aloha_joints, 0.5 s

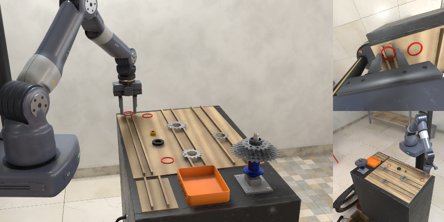R joints -64 53 73 0 54 140, 287 473 30, 0 -1 -100, 97 25 0, 42. Torso joints 583. Base. Camera 508 -1065 624, -4 93 -36, 100 4 -1
[-1.124, 0.932, 1.280, -0.004, 0.939, 2.446, 0.38, 0.583, 0.000, 0.000, 0.000]

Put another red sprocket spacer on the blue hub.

[-1.058, 0.818, 1.322, -0.004, 1.012, 2.381, 0.29, 0.583, 0.000, 0.000, 0.000]
